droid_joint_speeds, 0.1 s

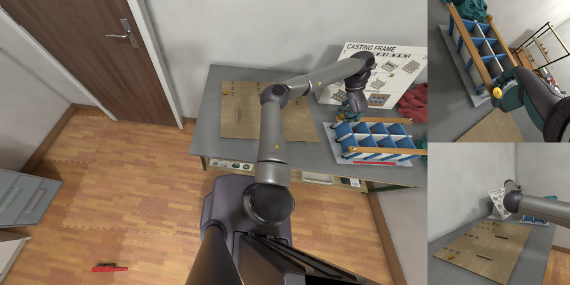R joints 0 81 -94 59 48 90 76, 504 -390 119, 0 0 -100, -76 -65 0, 26, tips 15 26 124, 24 67 125, 6 68 125, -10 42 56, -22 42 51. Torso joints 606. Base. Camera 5 160 671, 44 6 -90, 14 -99 0

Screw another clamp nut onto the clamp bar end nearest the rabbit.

[-0.40, -0.51, 0.41, 1.02, 0.46, -1.55, -2.32, 0.63, 0.000, 0.000, 0.000, 0.000, 0.000, 0.000, 0.000, 0.000, 0.000, 0.000, -0.001, 0.026, 0.000, -0.001, 0.016, 0.000, 0.000, 0.000, 0.00]
